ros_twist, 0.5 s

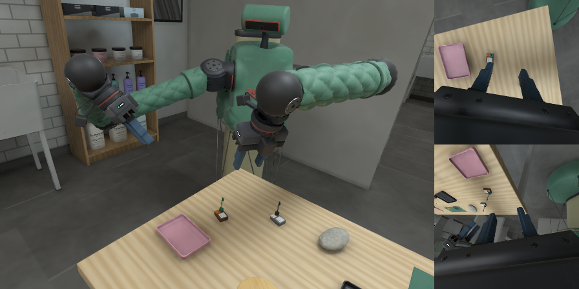R 766 -457 191, 3 62 -79, -81 -44 -37, 40. L 848 -193 172, -33 -12 -94, -31 95 -2, 50. Camera 1410 -323 499, -89 8 -44, 6 100 6

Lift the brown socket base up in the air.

right_twist: {linear: {x: 0.137, y: 0.085, z: -0.036}, angular: {x: 0.36, y: 0.61, z: -0.17}}
right_gripper: {position: 0.040}
left_twist: {linear: {x: 0.025, y: -0.088, z: -0.103}, angular: {x: -0.02, y: 0.15, z: 0.15}}
left_gripper: {position: 0.050}
